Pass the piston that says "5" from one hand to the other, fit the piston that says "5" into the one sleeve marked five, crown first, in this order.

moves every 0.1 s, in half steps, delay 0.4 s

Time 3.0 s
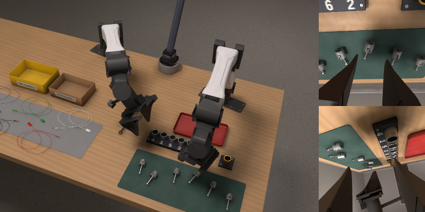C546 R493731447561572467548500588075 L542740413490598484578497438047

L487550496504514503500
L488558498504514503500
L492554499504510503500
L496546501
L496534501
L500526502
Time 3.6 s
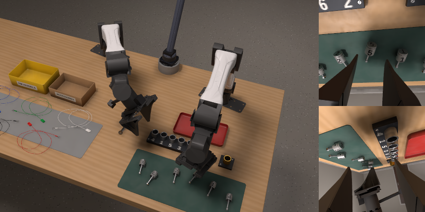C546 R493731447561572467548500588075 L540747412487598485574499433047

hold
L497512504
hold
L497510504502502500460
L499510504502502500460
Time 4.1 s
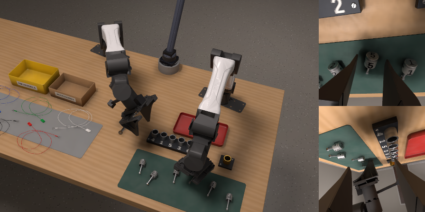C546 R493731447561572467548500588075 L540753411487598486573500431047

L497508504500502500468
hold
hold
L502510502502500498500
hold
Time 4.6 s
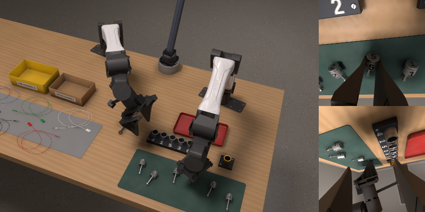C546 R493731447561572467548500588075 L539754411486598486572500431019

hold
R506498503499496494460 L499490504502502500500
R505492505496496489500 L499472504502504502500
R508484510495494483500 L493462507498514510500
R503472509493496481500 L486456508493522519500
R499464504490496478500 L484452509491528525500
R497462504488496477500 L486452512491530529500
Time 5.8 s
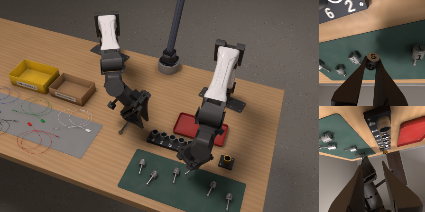C546 R494726448575556465543498590035 L536743415465593487555509417019

R499468506490496478500 L470458531493530527500
R499468508490496478500 L470460533493530527500
R499466508490494476500 L469460539493530529500
R501466508492494476500 L466462543493532529500
R501468508492494478500 L464462544493532529500
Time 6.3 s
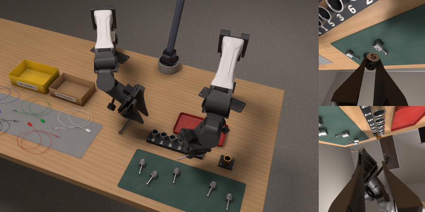C546 R494720450585539465539497592035 L530734421443582494529513405019

R499468508492496478500 L461462546491530527500
R497468508490496478500 L458460551491532529500
R496468509490496478500 L453460557493532529500
R498470510490494478500 L453462557493532529500
R498470510492494478500 L451464556493530527500
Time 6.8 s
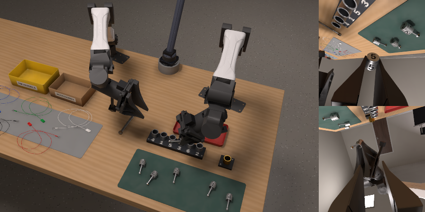C546 R494714451592521467535496594035 L521726430426567506502511401019

R498468510491494480500 L454466555493528525500
R499472508491494482500 L459470547494524521500
R499480508493496484500 L468478541495520517500
L481486527
L491492515499506506500
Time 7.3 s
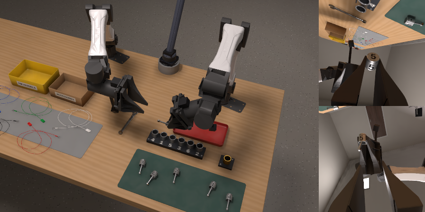C546 R494708452595502469531497595035 L510717442416550522476502403019

hold
hold
R511530494503500492500
R525546484502504488500
R534552480502506486500
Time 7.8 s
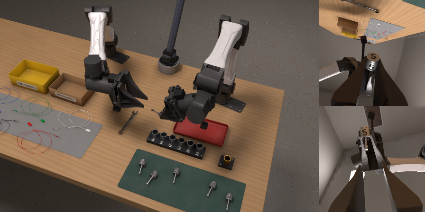C546 R494704453595494470530499595035 L506715447415544528468498405019

R544542484502506488500
R541526489
R532514494
R517506495
R509502496500500498465
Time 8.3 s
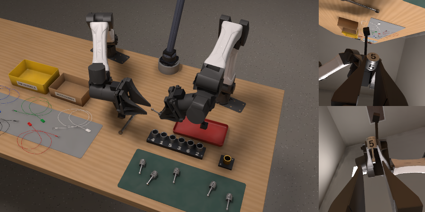C546 R499711449593487467533496594035 L506715447415544528468498405019

hold
hold
R501502496500502500500
hold
R505504497
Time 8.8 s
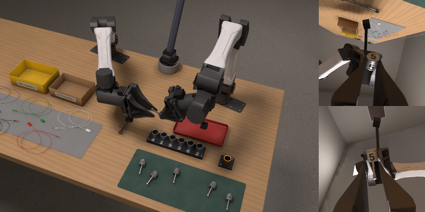C546 R503712449593485467532495594004 L506715447415544528468497405019

hold
hold
L499496506502502500526
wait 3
L502496498498500500530
L511494494495500495500
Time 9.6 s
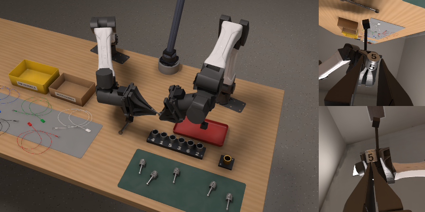C546 R503712449593485467532495594004 L506715447415544529467498406045

R509506494503504505500 L522494492490498490500
R523512494508510514500 L533496486486498485500
R535514496515514521500 L540500481485496481500
R538510501515516527500 L543504477483498481500
R536510501517518529500 L545508478483498481500
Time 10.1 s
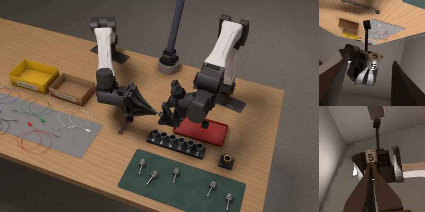C546 R504713449593486466533495594004 L508714447416548527467497405075

R535510498517518531500 L549512478485500479500
R531508499517518531500 L549514476488500477500
R526508501517518531500 L551518477488502477500
R524508500517518531500 L551526477490502478500
R520506500517518531500 L555530477492504476500
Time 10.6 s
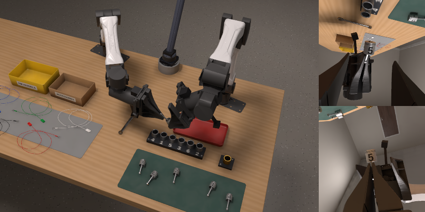C546 R512718448588512455546490588004 L518717442425563520468492406075

R518506499517518531500 L555532475494506477500
R514514499519518532500 L553530477496506479500
R510522500521518532500 L548530480495506481500
R508528501521518532500 L544528484497506481500
R506528503521516532500 L539526485499506484500
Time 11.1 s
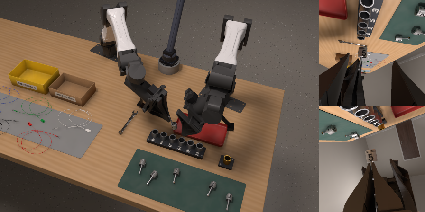C546 R517721449574541447561491579004 L530722437438577516464491407075

R504524501519516530500 L535522488501506486500
R502524500514514523500 L530520491500504490500
R504528503508508514500 L524516492499504492500
R504532503505504507500 L519514495499504494500
R502530502
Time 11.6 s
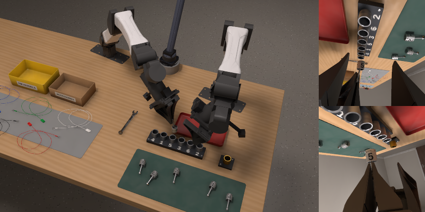C546 R519726449553566447573497568004 L540729434451585518459495409075

R502524500
R502520502 L502504500502500498500
hold
L504504499
hold
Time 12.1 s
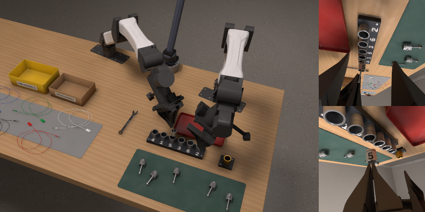C546 R519732449546571447576499565004 L544731432454587517456495410075

R502502502
R499504506
R497506508
R501502506
hold
hold
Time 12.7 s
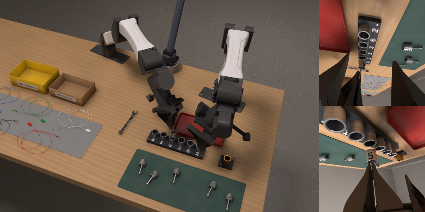C546 R519734449546572448576499565004 L544731433454587518456496410075

hold
hold
R502488500
R502492500
R502498498
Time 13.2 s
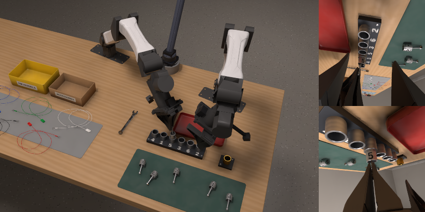C546 R518736450546572448576499565004 L544731433454587518456496410075

R502504498
R500504500
R500502502
R504498503
hold
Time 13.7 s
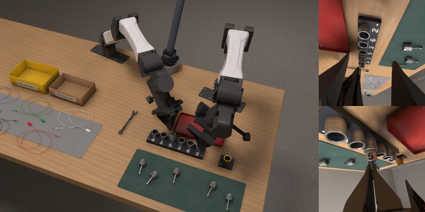C546 R519737450546572448576499565004 L544731433454587518456496410075

R502490500498500500500
hold
R500490498
R500496498
R504504501
R504512501
R502512500
R500504498
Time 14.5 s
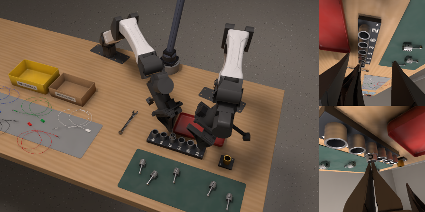C546 R518739450546572448576499565004 L544731433454587518456496410075

hold
hold
R504492501498500500515
R502490500498500500528
hold
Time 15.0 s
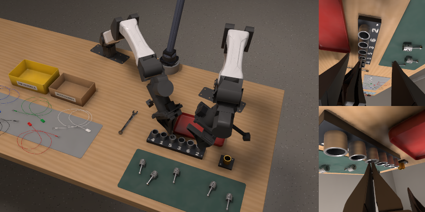C546 R518742450546572448576499565004 L544731433454587518456496410075

hold
hold
R500490500
R496466501496500497500
R491442504493500495500
R478424510489500492500
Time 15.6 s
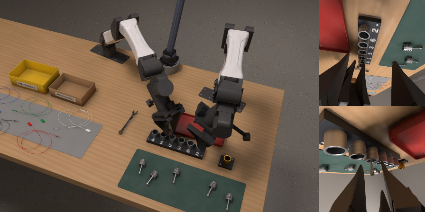C546 R518741450546572448576499565032 L544731433454587518456496410075

R461426515489500492500
R452440518489500492500
R454460516493500493500
R469480513
hold
R498494502498500500500
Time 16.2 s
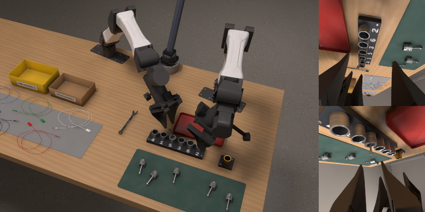C546 R513729452549566444576499565032 L544731433454587518456496410075

hold
hold
R498492500
hold
hold
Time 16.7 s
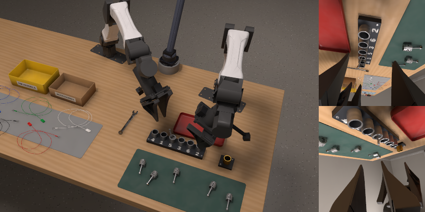C546 R509726454551564443576498565032 L544731433454587518456496410075

hold
hold
hold
hold
hold
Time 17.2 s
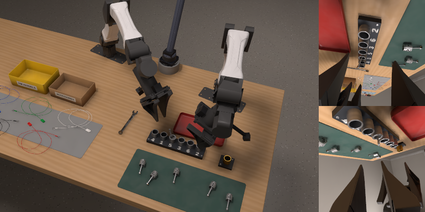C546 R509726454550564443576498565032 L544731433454587518456496410075

hold
hold
hold
hold
hold
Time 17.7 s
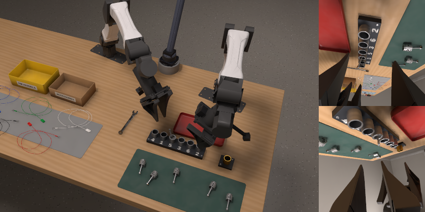C546 R509726454550564443576498565032 L544731433454587518456496410075

done
